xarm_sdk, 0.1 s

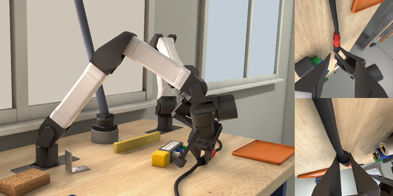R 402 6 16, -18 64 -75, -98 -17 10, 24. L 342 133 83, 64 -56 -53, 67 5 74, 55. Camera 893 -917 352, -60 79 -15, 79 61 3
right.set_servo_cartesian([402.4, 6.1, 16.2, 172.4, 41.2, -85.3])
right.set_gripper_position(267)
left.set_servo_cartesian([342.4, 132.8, 83.1, 125.7, 23.8, 64.9])
left.set_gripper_position(623)

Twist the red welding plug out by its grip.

right.set_servo_cartesian([398.2, 2.4, 23.3, 170.7, 40.1, -87.3])
right.set_gripper_position(154)
left.set_servo_cartesian([349.4, 126.5, 77.6, 126.2, 24.3, 65.4])
